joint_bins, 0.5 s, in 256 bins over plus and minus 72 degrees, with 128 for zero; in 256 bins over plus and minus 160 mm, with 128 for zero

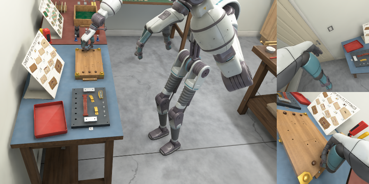R joints 57 84 -81 101 63 -22 21, 550 -551 850, 0 0 -100, 98 18 0, 0, tips 24 48 133, 28 65 135, 9 55 86. L joints 79 55 -22 103 64 -109 25, 646 427 1415, 0 0 -100, -100 0 0, 119, tips 21 14 152, 30 -130 154, 6 -130 154. Torso joints 555. Base. Camera 1180 1110 1906, -45 -63 -64, -86 51 10

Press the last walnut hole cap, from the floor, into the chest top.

127 127 128 127 128 129 128 1 129 132 126 129 125 125 128 128 126 128 128 128 128 128 128 128 255 128 128 128 128 128 128 128 128 128 128 128 128 128
